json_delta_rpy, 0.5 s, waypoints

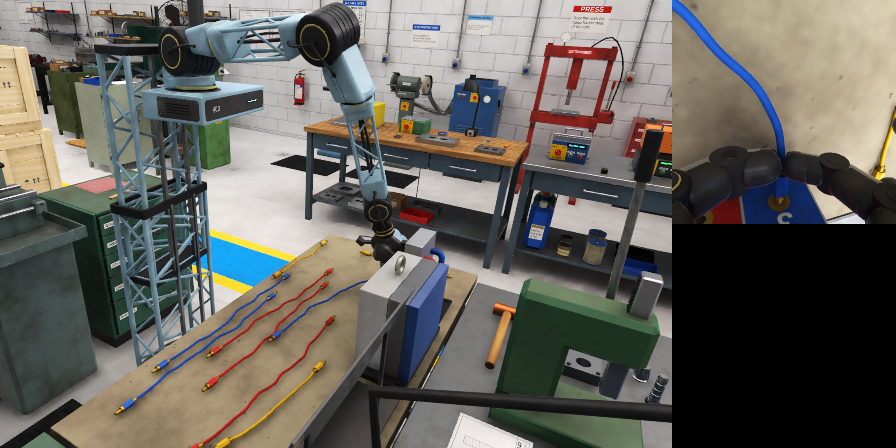R 727 55 49, 23 28 -93, 14 94 32, 0, tips 0 -14 158, 30 95 176, 0 9 161, -30 95 177. Base. Camera 925 -1160 746, -29 87 -40, 94 34 5

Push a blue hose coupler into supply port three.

{"arm": {"position": {"x": 15.0, "y": -1.7, "z": 2.6}, "rotation": {"roll": 0.2, "pitch": -0.2, "yaw": 2.8}, "thumb": {"thumb_x": 0.0, "thumb_y": 9.4, "thumb_z": -5.6}, "index": {"index_x": 0.0, "index_y": -0.1, "index_z": 0.1}, "middle": {"middle_x": 0.0, "middle_y": -15.8, "middle_z": -9.9}, "ring": {"ring_x": 0.0, "ring_y": -0.1, "ring_z": 0.1}}, "base": {"forward": 0.1, "left": 0.0, "turn_left": 0.0}}
